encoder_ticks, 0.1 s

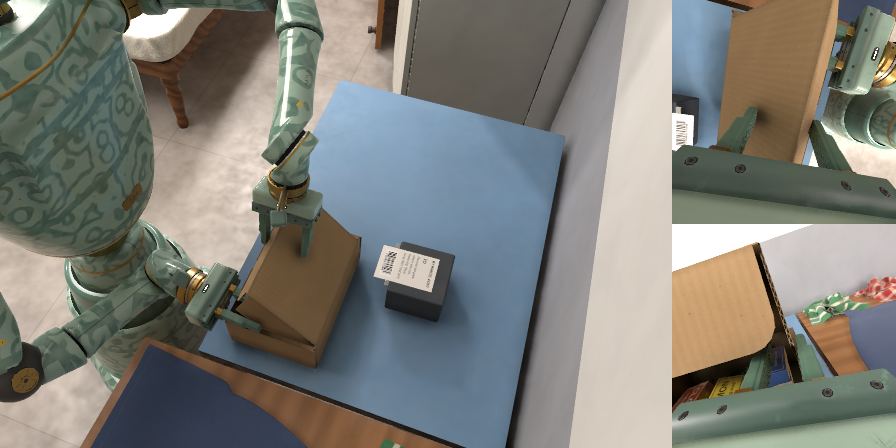R joints 28 29 -79 104 -36 -94 131, 466 -119 107, 100 -7 -1, -8 -100 -6, 30. L joints 102 17 -111 92 119 -68 0, 469 2 177, -1 -24 -97, -100 0 1, 66. Torso joints 350. Base. Camera 751 -496 1063, -20 53 -83, 94 35 0
2363,2380,1151,3229,1636,980,3543,30,3211,2241,790,3099,3401,1275,2046,66,350,0,0,2048

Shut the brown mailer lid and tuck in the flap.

2357,2380,1151,3234,1633,976,3543,30,3211,2241,789,3099,3395,1277,2046,66,350,0,0,2048
